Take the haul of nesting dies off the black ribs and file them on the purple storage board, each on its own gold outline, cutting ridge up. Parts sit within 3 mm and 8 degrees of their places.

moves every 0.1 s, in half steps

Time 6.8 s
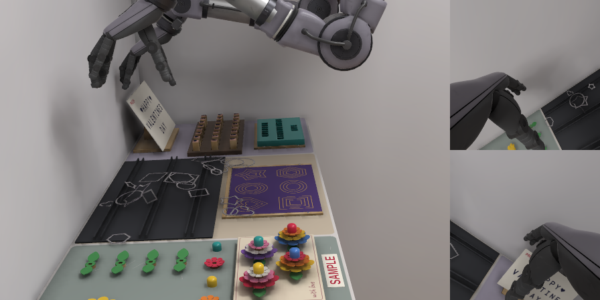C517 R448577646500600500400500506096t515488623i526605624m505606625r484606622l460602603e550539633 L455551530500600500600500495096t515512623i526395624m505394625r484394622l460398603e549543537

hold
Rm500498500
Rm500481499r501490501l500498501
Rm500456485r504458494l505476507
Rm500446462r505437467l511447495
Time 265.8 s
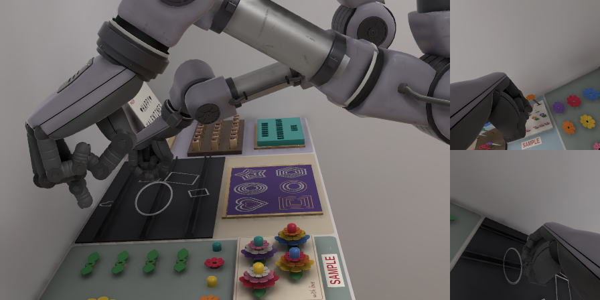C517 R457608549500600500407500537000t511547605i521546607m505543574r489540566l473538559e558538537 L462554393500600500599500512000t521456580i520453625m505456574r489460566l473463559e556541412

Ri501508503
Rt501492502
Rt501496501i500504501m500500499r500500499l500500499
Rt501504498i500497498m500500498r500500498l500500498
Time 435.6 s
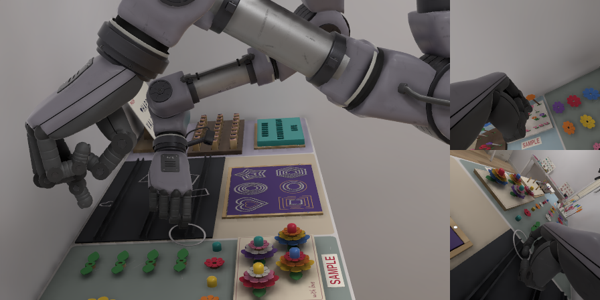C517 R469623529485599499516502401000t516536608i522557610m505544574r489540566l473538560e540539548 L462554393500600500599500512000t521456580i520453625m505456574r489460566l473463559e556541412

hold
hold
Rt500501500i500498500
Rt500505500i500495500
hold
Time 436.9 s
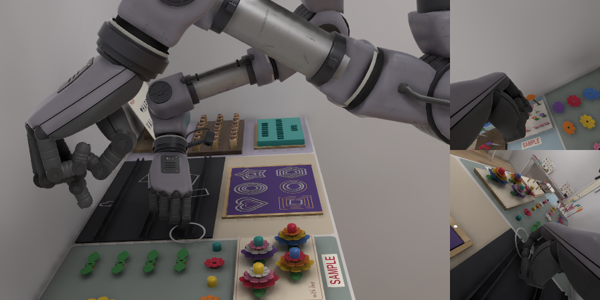C517 R469623529485599499516502401000t515539608i521552610m505544570r489540562l473538557e540539547 L462554393500600500599500512000t521456580i520453625m505456574r489460566l473463559e556541412

R501476502501500498500m500500497r500500497l500500498
R504456507503508490500
R510442516506520479500m500500497r500501498l500500498
R519450535508536461500
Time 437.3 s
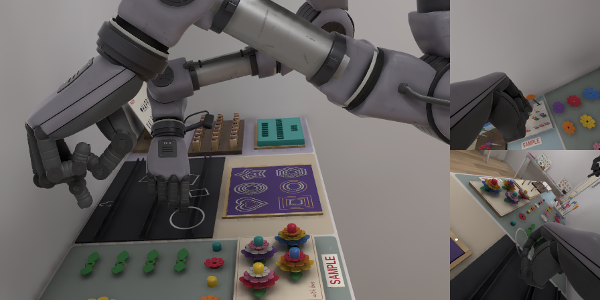C517 R470614531493600503509503400000t515539608i521552610m505544567r489540559l473538554e543538551 L462554393500600500599500512000t521456580i520453625m505456574r489460566l473463559e556541412

R527468554508548446500
R533494564504548445500m500501499r500501499l500501499
R534520561502544453500
R528528546500530466500
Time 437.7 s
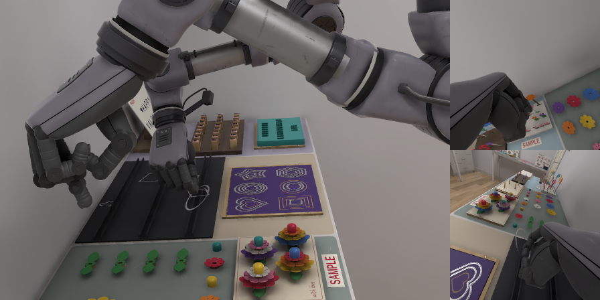C517 R478612543533594502477510403000t515539608i521552610m505545565r488542558l473538553e539534562 L462554393500600500599500512000t521456580i520453625m505456574r489460566l473463559e556541412

R515524527499516483500
R507514512499506491500l500501499
hold
hold
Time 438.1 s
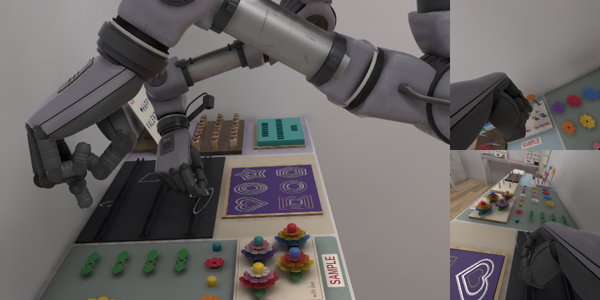C517 R481616547541591498471511405000t515539608i521552610m505545565r488542558l472539552e537534563 L462554393500600500599500512000t521456580i520453625m505456574r489460566l473463559e556541412

R500508500496502505500
R499514502491502510500
R499516504494502506500
R496518501
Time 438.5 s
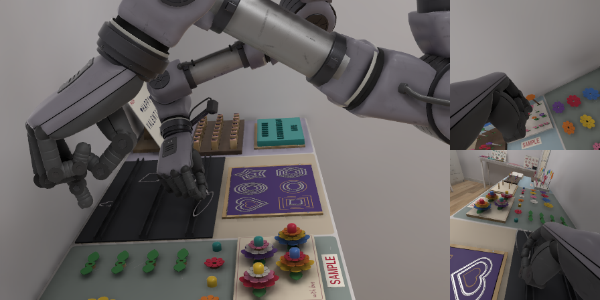C517 R481618547537593494469506405000t515539608i521552610m505545565r488542558l472539552e536533564 L462554393500600500599500512000t521456580i520453625m505456574r489460566l473463559e556541412

R494514498
R498510499
R499506502499500504500
R500504500500500506500
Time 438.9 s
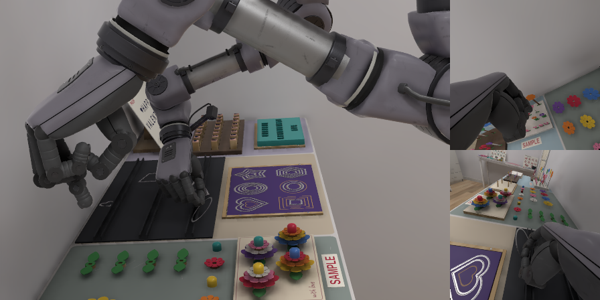C517 R480621547536593493469505405000t515539608i521552610m505545565r488542558l472539552e535534563 L462554393500600500599500512000t521456580i520453625m505456574r489460566l473463559e556541412

R500502500502500507500
R501502498500500506500
R502502501500500506500
hold
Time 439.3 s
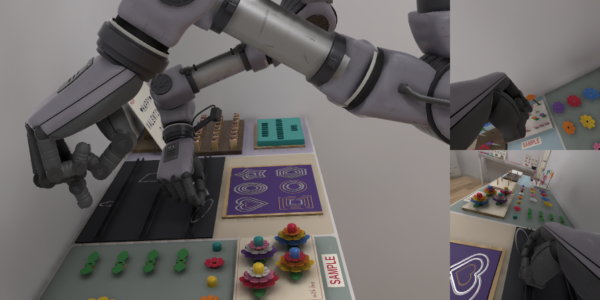C517 R480621547531595494469505405000t515539608i521552610m505545565r488542558l472539552e537534563 L462554393500600500599500512000t521456580i520453625m505456574r489460566l473463559e556541412

R500500500499500502500
hold
hold
Rt501503499
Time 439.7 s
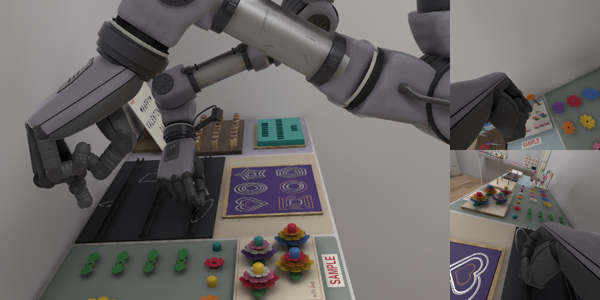C517 R480621547531595494469504405000t515539608i521552610m505545565r488542558l472539552e538534564 L462554393500600500599500512000t521456580i520453625m505456574r489460566l473463559e556541412

Rt500501499i500499499
Rt500499500i500501500
hold
Rt500498500i500503500m500500501r500500501l500500501
Rt500494500i501506500m500499505r500499504l500499504
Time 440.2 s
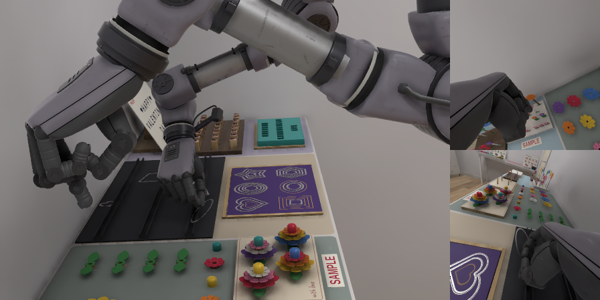C517 R480621547531595494469504405000t515539608i521553610m505545565r488542558l472539552e538534564 L462554393500600500599500512000t521456580i520453625m505456574r489460566l473463559e556541412

Rt500493500i501507500m500500506r500499505l500498505
Rt500496500m500500506r500499505l500499505
Rm500500504r500499504
Ri500501500m500499503r500499503l500500502
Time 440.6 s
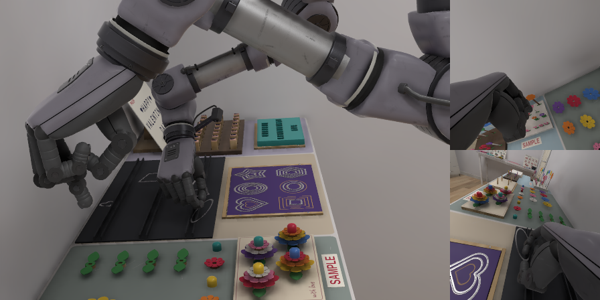C517 R480621547531595494469504405004t515533608i522560610m505544572r489540564l473538558e538534564 L462554393500600500599500512000t521456580i520453625m505456574r489460566l473463559e556541412

hold
R498496499r500500501
R494492500
R493486502
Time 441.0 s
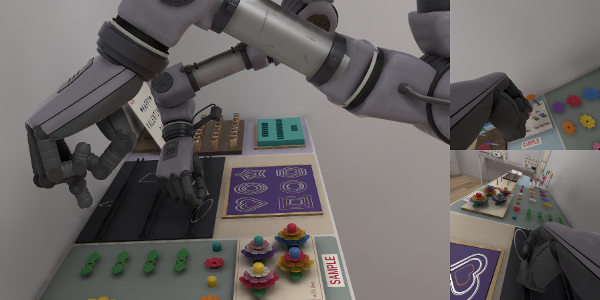C517 R479620547531595494469504405004t515533608i522560610m505543574r489540566l473538559e538534564 L462554393500600500599500512000t521456580i520453625m505456574r489460566l473463559e556541412

R494482500
R494480500
R494480500
R496480501
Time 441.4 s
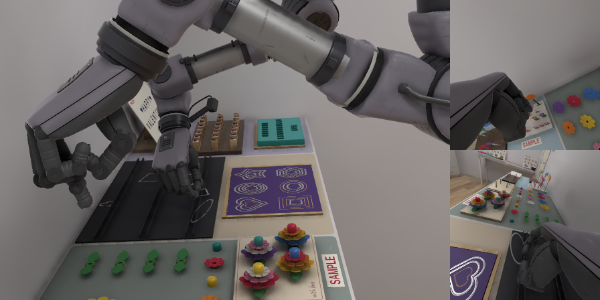C517 R478615547531595494469504405004t515533608i522560610m505543574r489540566l473538559e538533566 L462554393500600500599500512000t521456580i520453625m505456574r489460566l473463559e556541412

R498486499
hold
R500498500
hold
hold
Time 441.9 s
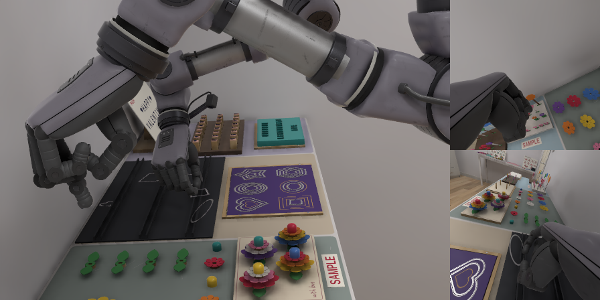C517 R478614547531595494469504405004t515533608i522560610m505543574r489540566l473538559e539532567 L462554393500600500599500512000t521456580i520453625m505456574r489460566l473463559e556541412

R509488492501498509500t500502500i500498500
R520478481504494520500t500505500i499495500
R543484463505490531500
R554490447505488539500i499495500
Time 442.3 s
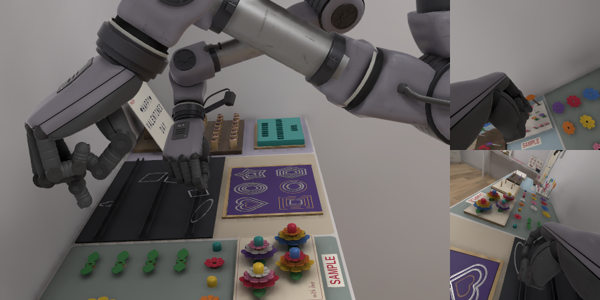C517 R483611541513599499474502404000t515537608i522556610m505543574r489540566l473538559e551530568 L462554393500600500599500512000t521456580i520453625m505456574r489460566l473463559e556541412

R547500456505492533500t500503500i499495500
R529508473502496520500i499495500
R512508487500498508500t500503500
Rt500504500
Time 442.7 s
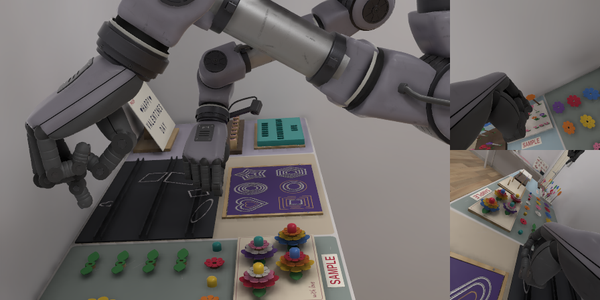C517 R489612536500600500476500403000t515539608i521551610m505543574r489540566l473538559e564528563 L462554393500600500599500512000t521456580i520453625m505456574r489460566l473463559e556541412

Rt500502500
Rt501502499i500496498m500500499r500500499
Rm500500497r500500497l500500498
R499510498
R499520496m500500497r500500497l500500497
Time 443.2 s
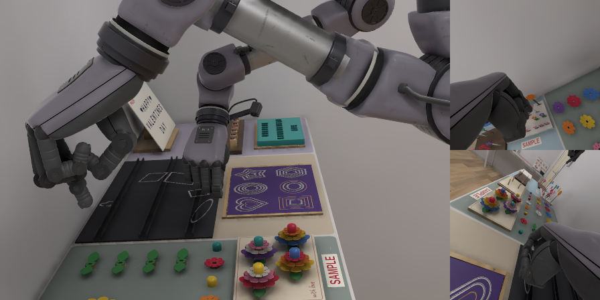C517 R488613536500600500476500403000t515540609i521550610m505543571r489540563l473538557e563529563 L462554393500600500599500512000t521456580i520453625m505456574r489460566l473463559e556541412

R501524496m500500497r500501498
R501524498r500501498l500501498
R500518500
R498512499
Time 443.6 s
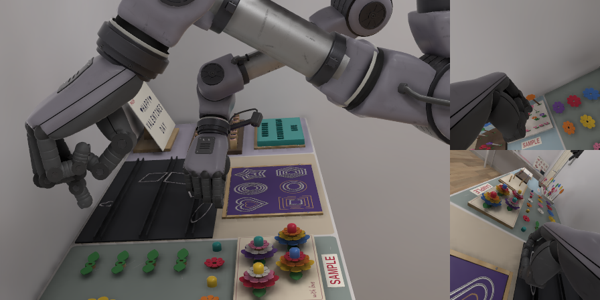C517 R488618535500600500476500403000t515540609i521550610m505543568r489541561l473539555e562531560 L462554393500600500599500512000t521456580i520453625m505456574r489460566l473463559e556541412

R491506501
R485500502
R483492501i500498498
R483486501
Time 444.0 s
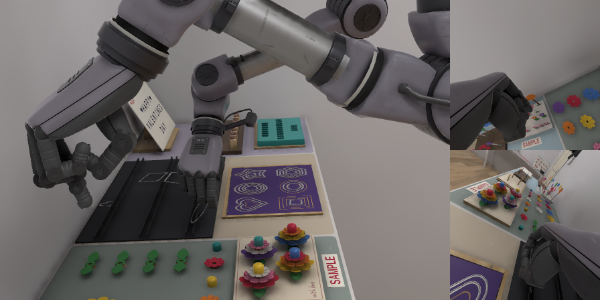C517 R485617536500600500476500403000t515540609i521550610m505543568r489541561l473539555e559532559 L462554393500600500599500512000t521456580i520453625m505456574r489460566l473463559e556541412

R483486501
R483488501
R483488501
R481488500t500501499i500498499
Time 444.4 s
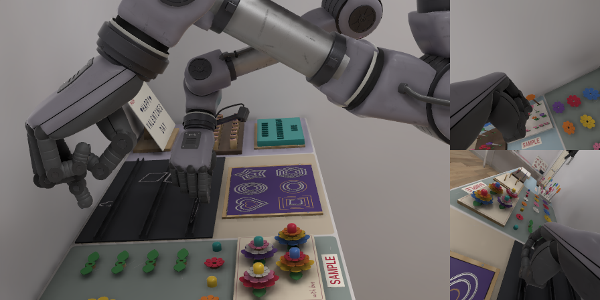C517 R482614536500600500476500403000t515540608i521550609m505543568r489541561l473539555e557532560 L462554393500600500599500512000t521456580i520453625m505456574r489460566l473463559e556541412

R479490502
R479492502
R479494502
R479496502
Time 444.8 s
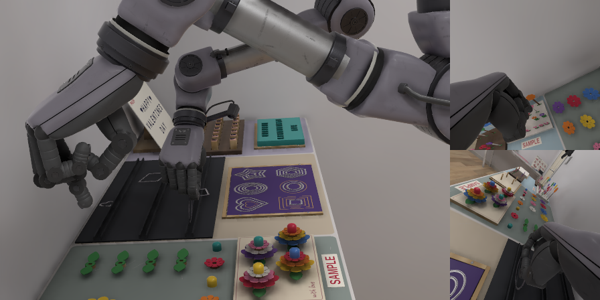C517 R477613536500600500476500403000t515539608i521550609m505543568r489541561l473539555e554533561 L462554393500600500599500512000t521456580i520453625m505456574r489460566l473463559e556541412

R477496501
R477498501
R479500502
R479502500
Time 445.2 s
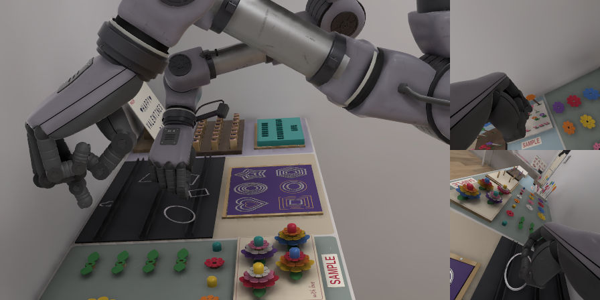C517 R472612537500600500476500403000t515539608i521550609m505543568r489541561l473539555e549534560 L462554393500600500599500512000t521456580i520453625m505456574r489460566l473463559e556541412

R483500501
R489496501
R498490499
R504482499
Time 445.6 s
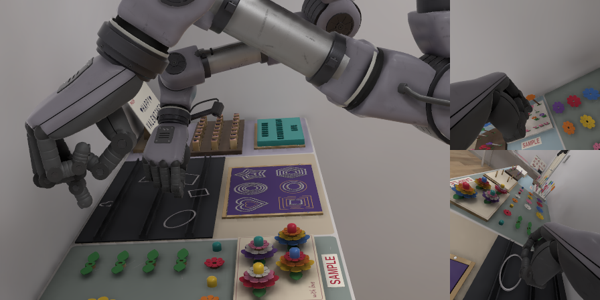C517 R470611536500600500476500403000t515539608i521550609m505543568r489541561l473539555e547534560 L462554393500600500599500512000t521456580i520453625m505456574r489460566l473463559e556541412

R508482500
R508484500
hold
hold
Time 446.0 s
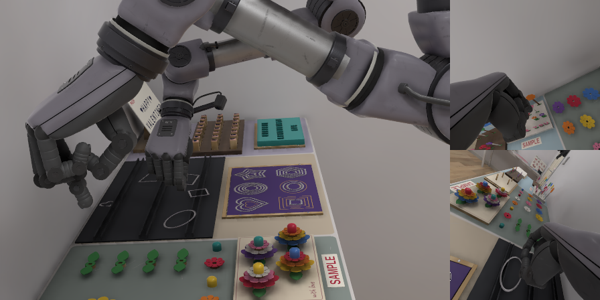C517 R471608536500600500476500403000t515539608i521550609m505543568r489541561l473539555e550533562 L462554393500600500599500512000t521456580i520453625m505456574r489460566l473463559e556541412

hold
hold
R491498487500500506500
R483502474500500513500t500500499i500500499m500500501r500500501l500499501
R481528467502500513500t500498500i500505500m500500504r500499503l500499503
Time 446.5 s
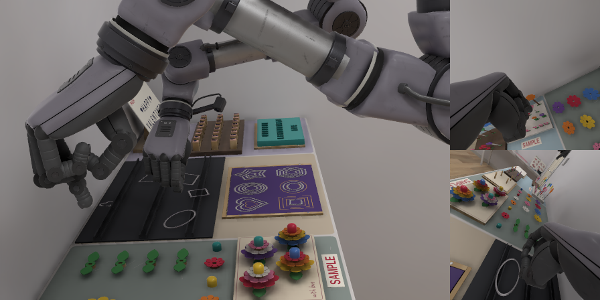C517 R469608534495600500476499403000t515539608i521550609m505543569r489541561l473539555e550534559 L462554393500600500599500512000t521456580i520453625m505456574r489460566l473463559e556541412

R482554469501500511500t501496500i501507500m500500506r500499505l500499504
R487554479500500506500t500497501
R494538492l500500502
R499520498
